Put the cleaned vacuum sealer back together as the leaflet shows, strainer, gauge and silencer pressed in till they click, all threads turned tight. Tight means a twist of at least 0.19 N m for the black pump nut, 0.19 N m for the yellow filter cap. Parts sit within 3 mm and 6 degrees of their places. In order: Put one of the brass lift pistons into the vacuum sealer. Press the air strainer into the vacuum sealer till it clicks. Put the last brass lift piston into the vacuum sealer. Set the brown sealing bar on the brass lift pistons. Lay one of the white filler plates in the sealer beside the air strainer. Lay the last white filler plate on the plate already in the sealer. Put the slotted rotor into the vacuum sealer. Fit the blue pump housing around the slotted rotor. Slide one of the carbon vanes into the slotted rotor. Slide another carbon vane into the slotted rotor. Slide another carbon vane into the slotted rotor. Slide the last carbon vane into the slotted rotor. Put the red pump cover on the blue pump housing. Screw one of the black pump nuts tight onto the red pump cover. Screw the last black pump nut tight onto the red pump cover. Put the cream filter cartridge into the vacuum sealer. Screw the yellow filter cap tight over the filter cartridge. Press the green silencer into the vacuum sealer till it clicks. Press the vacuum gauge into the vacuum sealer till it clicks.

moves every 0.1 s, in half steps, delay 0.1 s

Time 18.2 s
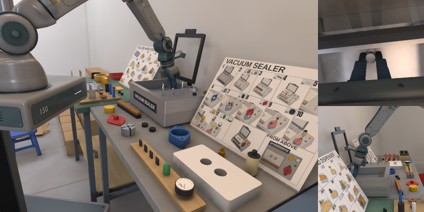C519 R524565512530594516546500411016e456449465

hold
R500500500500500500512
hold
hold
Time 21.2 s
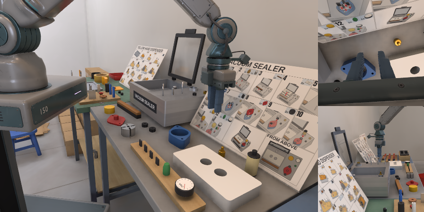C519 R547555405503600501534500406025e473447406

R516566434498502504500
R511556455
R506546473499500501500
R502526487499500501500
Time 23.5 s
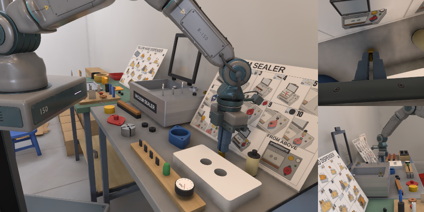C519 R551579388500600500532500405007e482466398

R491450517
R478434536500498500500
R466426561500496500500
R455428578500496500500
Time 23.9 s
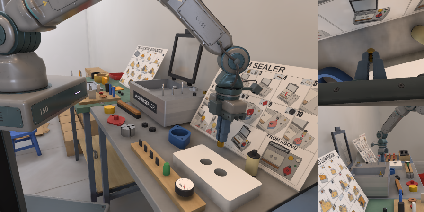C519 R549569392501600500532499405007e478458400

R447436591500496500500
R444444594500496500500
R443452595501496501500
R443456598501496501500
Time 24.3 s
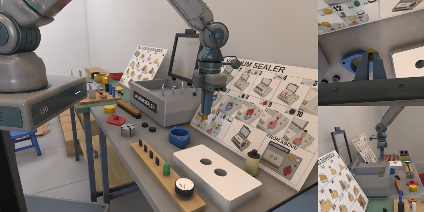C519 R539556410501600499535499406007e469442410

R443458601501496501500
R441462602500496500500
R441466602500496500500
R440470603500494500500
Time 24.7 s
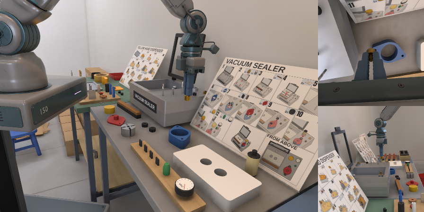C519 R527547431501600500538499407007e459432420

R440474603
R440478603500496503500
R440482603500496503500
R438488605500494500500
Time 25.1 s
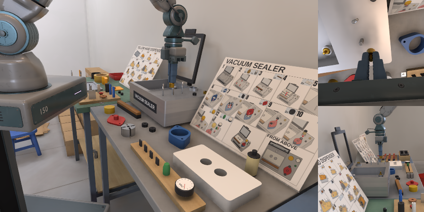C519 R514541454501600500541499409007e451426429

R440494606
R440498606501496501500
R440508606501494501500
R440518603
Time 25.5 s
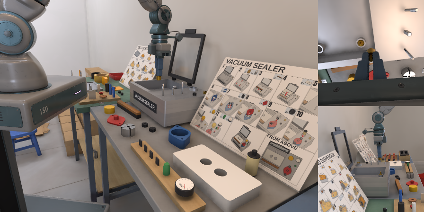C519 R501540476501600500544500410007e445424439

R443530601500496500500
R446542595500496500500
R454554580501496499500
R463560560501496499500
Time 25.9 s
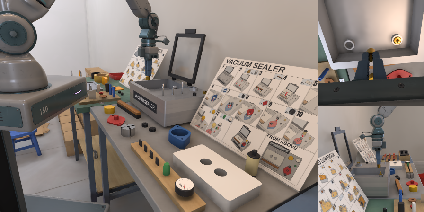C519 R489546498501600500547500412007e443428451

R477554540
R486544526
R494526511
R497508503
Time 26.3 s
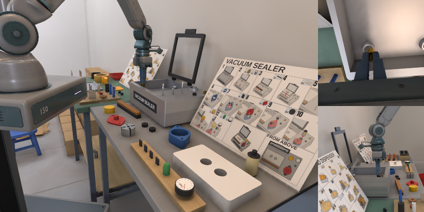C519 R483557508501600500548500412007e445435460

hold
hold
hold
R500504500500500503500
R500508500
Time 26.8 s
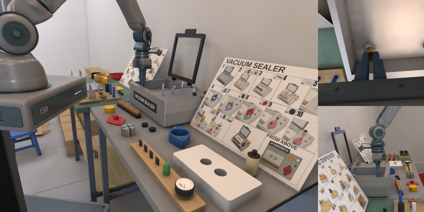C519 R483558508501600500548500412007e445436461

R500512500
R499510499
R499510499
R500510500
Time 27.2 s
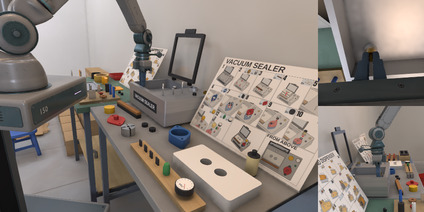C519 R483561508500600500548500412007e446437461

R500510500
R500510500
R500512500
R500512500
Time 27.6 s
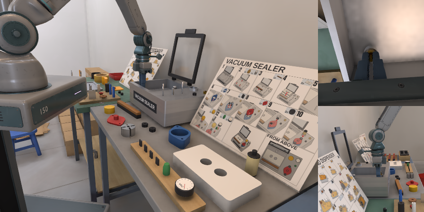C519 R483563508500600500548500412007e447438462

R500510500
R500514500
R500518500
R500500500
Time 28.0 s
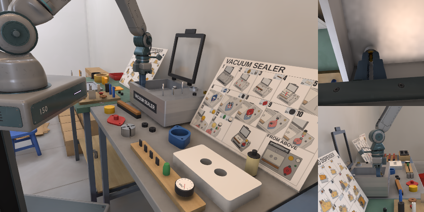C519 R483564508500600500548500412007e447439463

hold
hold
hold
hold
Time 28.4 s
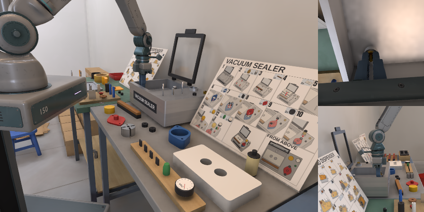C519 R483564508500600500548500412007e447439463

hold
R501500499500500500511
hold
hold
R500500500
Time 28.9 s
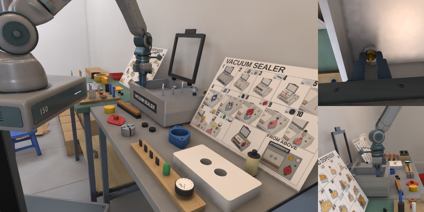C519 R483564508500600500548500412018e447439463

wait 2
R500482500
R500462497500498500500
R495448486497482500500
R488444475496466498500
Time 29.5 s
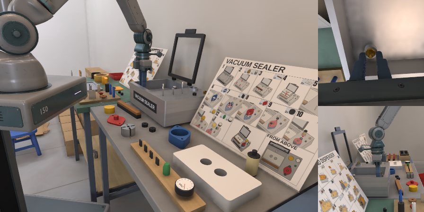C519 R483559508500600500550500413018e446437461

R486450467494450497500
R484462461495442494508
R482476457495438494500
R482482457496436493514
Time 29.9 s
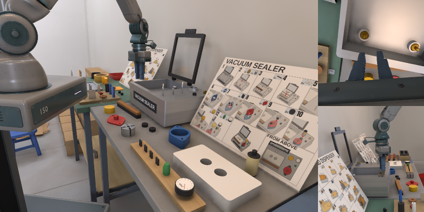C519 R480549500504600497578495438025e442429454

R482490459496436493500
R482494459496436493500
R484502461499436493500
R484508461499438493500
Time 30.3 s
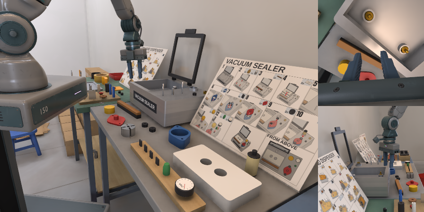C519 R476547492511599498597489480034e438423447

R482516459499438493500
R482526462502436493503
R482542462503436492500
R483558464503440492500
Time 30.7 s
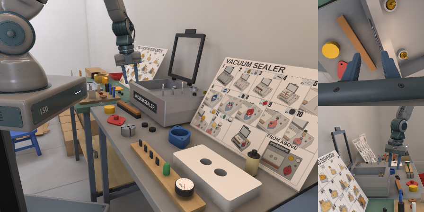C519 R473552484516599505595483526037e437420441

R484576471503452494500
R487586480503464497500
R492576488501480499500
R496556496499492499500
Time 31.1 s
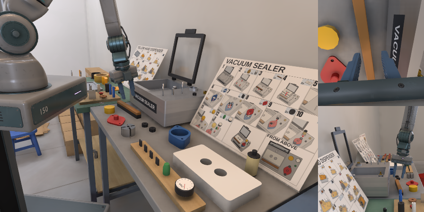C519 R469568478516598512581480555037e439426451

R500528497
hold
hold
R500500500
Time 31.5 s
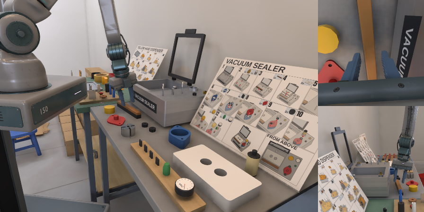C519 R469574478517598512580479557037e437432463

hold
R500510503501500499500
R498518504
R498520504
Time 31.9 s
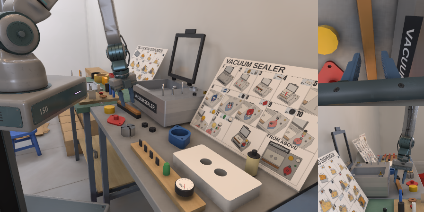C519 R469575478517598513580479557037e436432465

R501516501
R501514499
R500512500
hold
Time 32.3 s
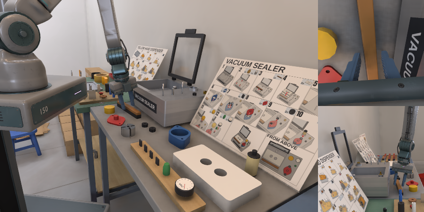C519 R469579478517598513580479556037e436436470

R500502500
hold
R500500500500500500463
hold
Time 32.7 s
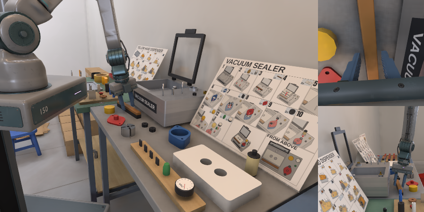C519 R469579479517598513580479556036e436437471

hold
hold
hold
hold
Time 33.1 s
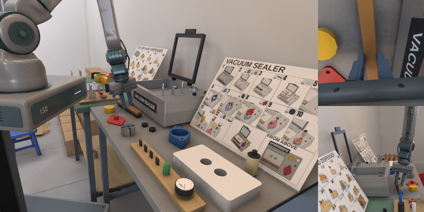C519 R469579478517598513580479556021e436436470

R500490500
R500474500
R500446500
R501426501
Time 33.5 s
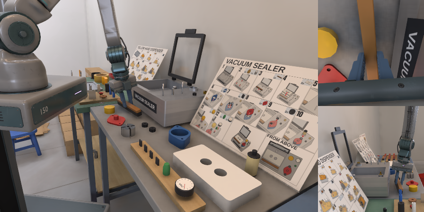C519 R469575478517598512580479557021e436434468

R507418502499500501500
R513420505e525454375
R517422509500502503500e508466401
R523418520497504508500e503476419
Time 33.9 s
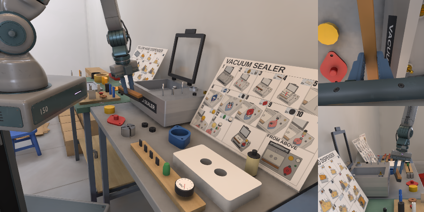C519 R471558479517598511580479556021e439422444

R540416529494506511500e510490437
R560442543492508515500e540516469
R572476556491512517500
R570514553491512517500
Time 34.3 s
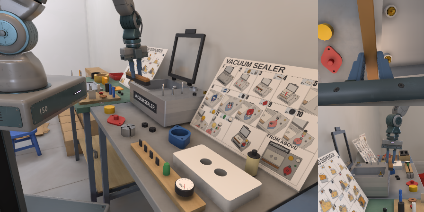C519 R481544486509599506584489553021e442420431

R556538541491508514500
R533546521495504507500
R514544509
R501526501
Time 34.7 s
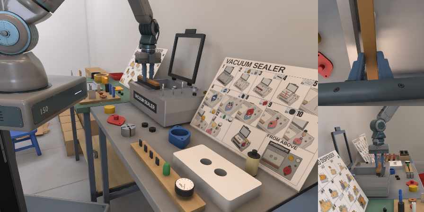C519 R491552494500600500587499549021e456433437

R499508499500500500500
hold
hold
R500502500
R499506501500502500500
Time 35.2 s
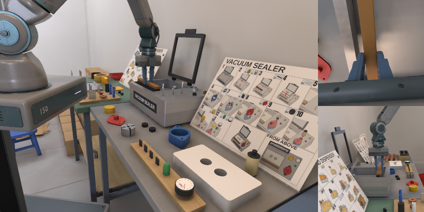C519 R491554494501600500587499549021e458434439

R499508501
R499510501
R500510500
R500510500
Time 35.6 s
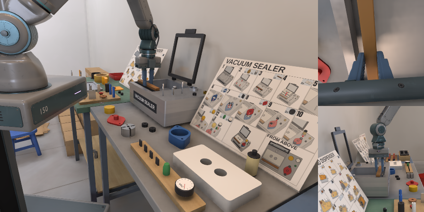C519 R491556494500600500588499548021e458435439

R499510499
R499510499
R501510499
R500508500
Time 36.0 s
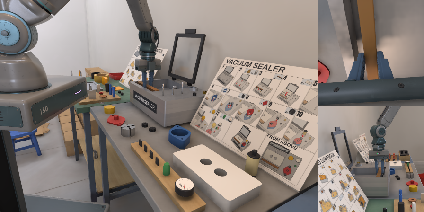C519 R490558494501600500588499548021e459437440

R500504500
hold
hold
R500500500500500500510
R500500500500500500509
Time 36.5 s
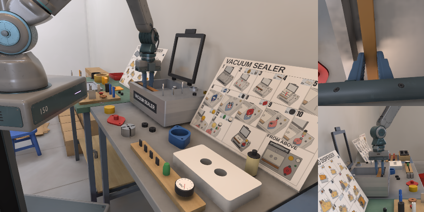C519 R491559494501600500588499548021e460437441

hold
hold
hold
hold
R500486500
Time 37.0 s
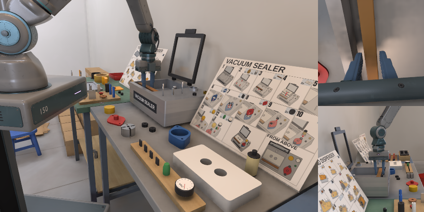C519 R491559494501600500588499548030e460437441

R500470497
R505448485500504500500
R511432468500512500500
R523434439500522500500
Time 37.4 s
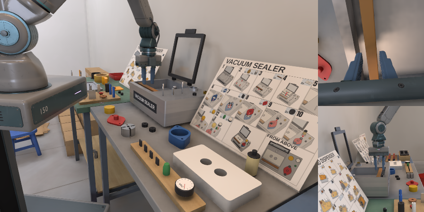C519 R491552492501600500589499546030e458434438

R533446411499530501500
R539464392499536501500
R541476387500538500503
R542488386500538500500
